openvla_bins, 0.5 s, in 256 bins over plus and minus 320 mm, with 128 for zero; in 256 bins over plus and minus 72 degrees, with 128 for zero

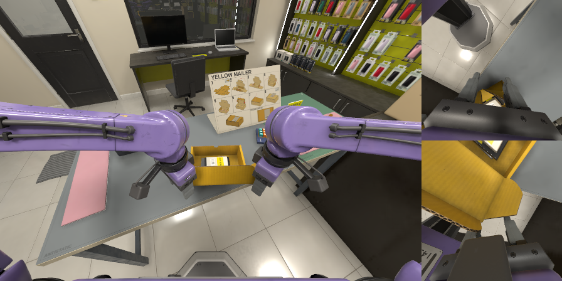R 150 123 407, 0 70 71, 69 -52 51, 52. L -84 130 403, 0 69 72, -73 -50 47, 52. Base. Head 0 46. Camera 531, 0 -70 -72

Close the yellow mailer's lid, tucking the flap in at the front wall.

118 102 143 128 128 128 140 136 102 143 128 128 128 142 128 128 128 128 128
